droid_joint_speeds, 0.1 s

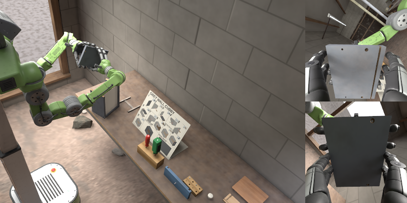R joints 9 0 73 43 136 -121 8, 540 -21 1336, 1 100 1, 50 -1 86, 123, tips 18 -67 148, 18 73 147, -18 73 147, -18 -66 147. L joints 6 -11 84 50 134 -119 13, 491 -10 1367, -2 -100 0, -50 1 -87, 126, tips 19 79 144, 18 -78 144, -18 -79 144, -18 78 144. Torso joints 828. Base. Camera -215 -1315 2340, 53 52 -67, 75 -66 8

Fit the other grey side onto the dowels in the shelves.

[0.00, 0.04, -0.03, -0.03, 0.00, 0.00, -0.01, 0.14, 0.000, 0.000, 0.000, 0.000, 0.000, 0.000, 0.000, 0.000, 0.000, 0.000, 0.000, 0.000, 0.00, 0.04, -0.02, -0.03, 0.00, 0.00, -0.01, 0.00, 0.000, 0.000, 0.000, 0.000, 0.000, 0.000, 0.000, 0.000, 0.000, 0.000, 0.000, 0.000, 0.000, 0.017, 0.000, 0.00]
